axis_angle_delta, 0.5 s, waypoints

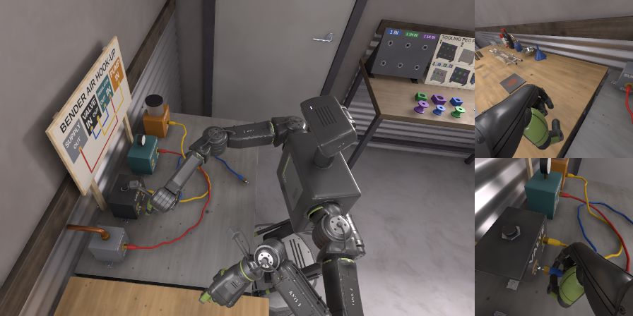R 616 -32 919, 49 9 -87, -33 -90 -29, 3, tips 16 34 106, 19 58 109, 7 45 62, -10 44 55, -22 42 50. L 418 305 1052, 31 -31 -90, -71 -70 0, 12, tips 17 -27 107, 17 -66 108, 6 -44 74, -10 -40 66, -22 -39 60. Base. Camera 459 551 1911, -17 -62 -76, -98 15 9

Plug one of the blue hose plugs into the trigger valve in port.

right position: 1.1 -0.4 0.0; rotation: -0.04 0.00 -1.00 0.1; gripper: 0.0; thumb: 0.3 1.5 -0.9; index: 0.3 -1.8 -1.1; middle: 0.0 0.0 -0.1; ring: -0.1 0.0 0.0; little: 0.0 0.1 0.0
left position: 0.0 0.0 0.0; gripper: 1.3; thumb: 0.0 0.0 0.0; index: 0.0 0.0 0.0; middle: 0.0 0.0 0.0; ring: 0.0 0.0 0.0; little: 0.1 0.0 -0.1
base: 0.0 0.0 0.0
